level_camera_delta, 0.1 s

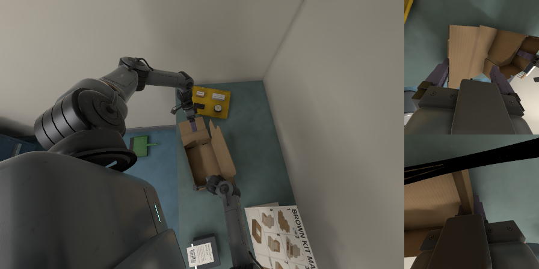R 53 954 63, -2 100 6, 31 6 -95, 13. L -60 902 412, 17 84 -51, 26 -54 -80, 94. Base. Head 66 69. Camera 1779, 0 93 36, 100 0 0

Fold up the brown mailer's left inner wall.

R504508501494500498487 L510480474495500498499 B500500500 E499500
